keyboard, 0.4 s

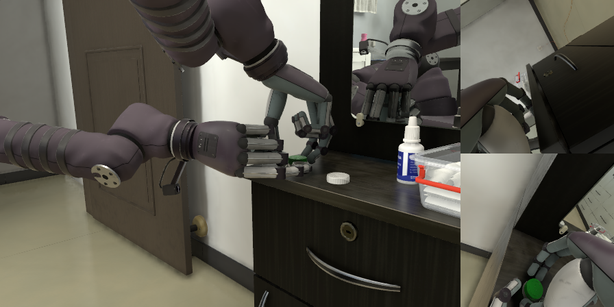R 98 150 652, 1 100 6, 93 -3 36, 34, tips 15 18 139, 24 66 140, 6 66 141, -9 32 70, -22 32 62. L 88 156 632, 95 15 29, -29 -1 96, 42, tips 15 -2 139, 15 -82 141, 7 -35 80, -9 -32 70, -22 -32 63. Camera 789, -1 21 98, 100 4 0

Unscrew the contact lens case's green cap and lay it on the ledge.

R> d3 s2 k1 q8
